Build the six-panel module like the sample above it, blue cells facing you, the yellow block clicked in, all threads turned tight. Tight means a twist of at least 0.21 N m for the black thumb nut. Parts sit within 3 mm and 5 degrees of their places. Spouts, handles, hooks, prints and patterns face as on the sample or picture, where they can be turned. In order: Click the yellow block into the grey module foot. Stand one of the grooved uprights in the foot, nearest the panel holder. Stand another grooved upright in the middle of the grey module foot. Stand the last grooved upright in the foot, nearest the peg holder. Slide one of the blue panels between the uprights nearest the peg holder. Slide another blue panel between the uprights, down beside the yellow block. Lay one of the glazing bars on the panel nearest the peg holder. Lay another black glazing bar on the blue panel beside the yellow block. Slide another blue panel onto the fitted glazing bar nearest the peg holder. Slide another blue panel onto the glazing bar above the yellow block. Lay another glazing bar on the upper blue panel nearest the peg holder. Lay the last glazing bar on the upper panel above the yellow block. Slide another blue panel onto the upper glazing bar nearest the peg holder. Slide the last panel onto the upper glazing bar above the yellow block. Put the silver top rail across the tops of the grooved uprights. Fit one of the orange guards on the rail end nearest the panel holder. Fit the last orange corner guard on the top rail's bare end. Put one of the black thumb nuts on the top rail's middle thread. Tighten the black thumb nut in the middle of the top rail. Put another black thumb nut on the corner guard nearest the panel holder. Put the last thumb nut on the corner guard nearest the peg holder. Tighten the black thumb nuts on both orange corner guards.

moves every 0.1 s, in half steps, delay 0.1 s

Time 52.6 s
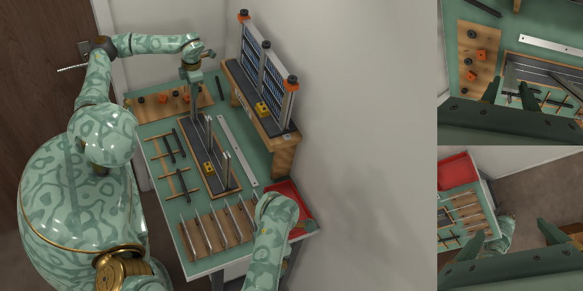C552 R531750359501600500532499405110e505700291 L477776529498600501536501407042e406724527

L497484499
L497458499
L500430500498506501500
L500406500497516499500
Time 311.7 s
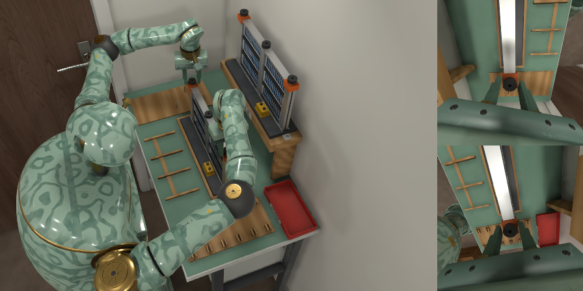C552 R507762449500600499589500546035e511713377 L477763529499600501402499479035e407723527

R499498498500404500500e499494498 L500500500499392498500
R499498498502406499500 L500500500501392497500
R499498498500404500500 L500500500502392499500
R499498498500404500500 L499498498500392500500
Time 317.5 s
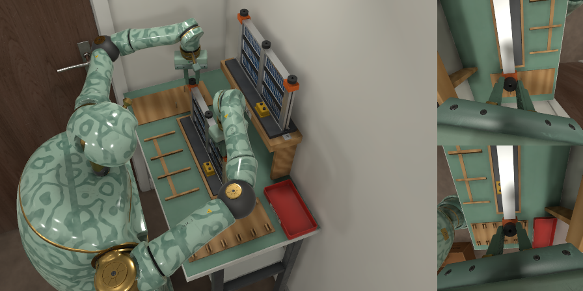C552 R507762449500600499586500551025e511712377 L477763529499600500400499495025e407724527

R500498500500556500500
R500498500500570500500
R500498500500568500500
R500498500502546499500
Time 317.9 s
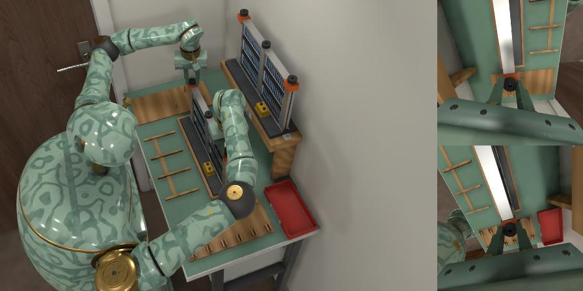C552 R507762449500600499598500517025e511715377 L477763529499600500400499496025e407724527

hold
R500498500500508500500
L499496498
hold
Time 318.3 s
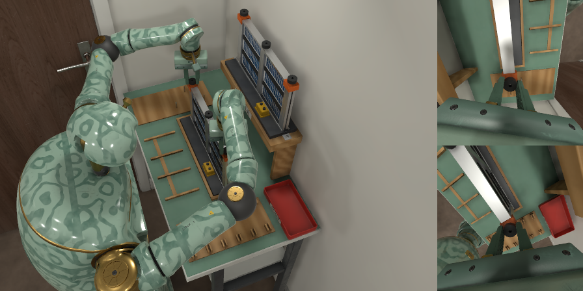C552 R507762449500600499600500505026e511715377 L477763529499600500400499496025e407724527

R500498500500504500516 L499496498500502500517
hold
R499500498 L499496498
R499500498
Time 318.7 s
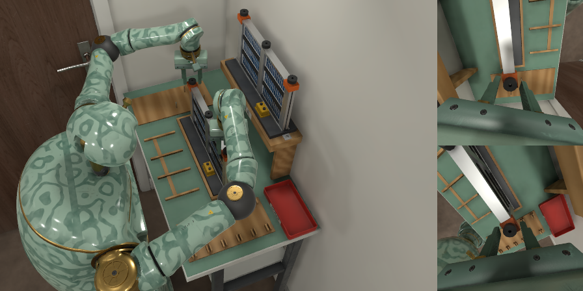C552 R507762449500600499600500503042e511715377 L477763529499600500400499497042e407724527

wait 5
R499498498
hold
hold
hold
R497472497 L498474501
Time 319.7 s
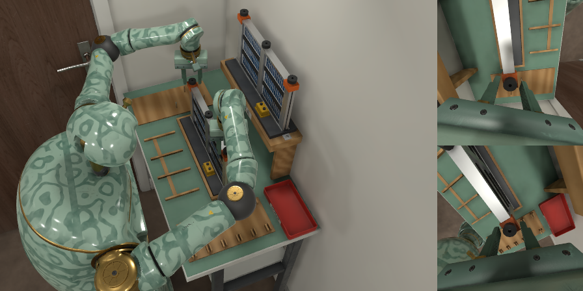C552 R507762449500600499600500503042e511715377 L477763529499600500400499497042e407724527

R490448493 L493452508
R473436479 L473452528
R453436464 L453466552
R444440457 L443478567
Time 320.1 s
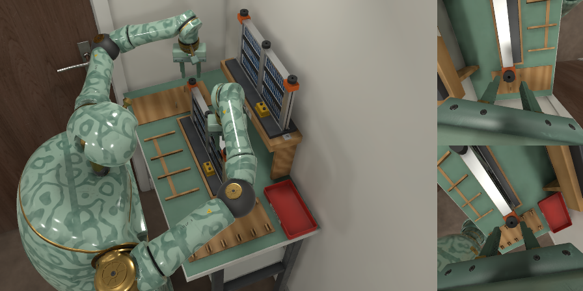C552 R504752446501600500600499503042e511708374 L474755533499600500400499497042e405722527

R444446457 L439482574
R457462467 L440484571
R471474480 L444486567
R486488489 L457490550
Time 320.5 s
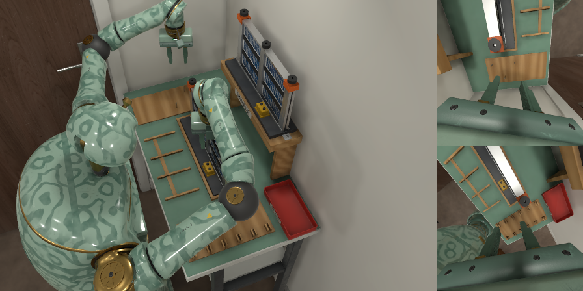C552 R494742439501600500600499503042e511703370 L461751547499600500400499497042e398723527

L473494532503500501500
L487496515
hold
hold
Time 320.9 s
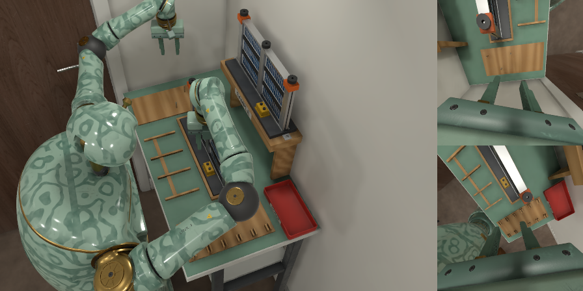C552 R493741438501600499600500503042e511702370 L456750554499600500400499497042e396724526

hold
hold
hold
hold
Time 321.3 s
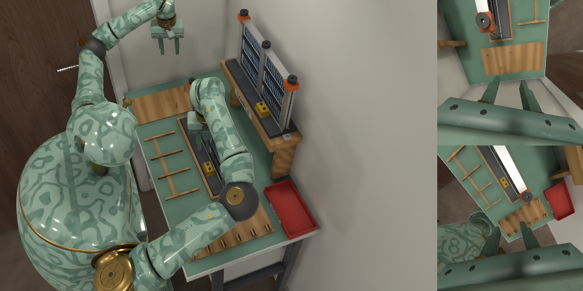C552 R493741438500600499600500503042e511702370 L456750554499600501400499497042e396724526

hold
hold
hold
hold
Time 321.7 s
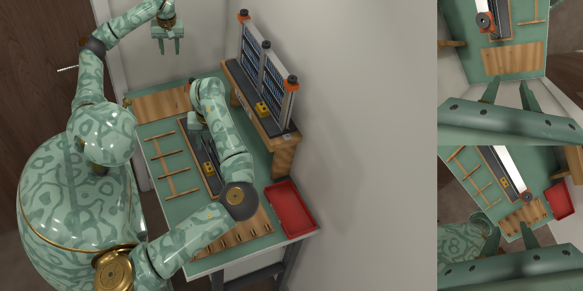C552 R493741438500600499600500503042e511702370 L456750554499600501400499497042e396723526

done
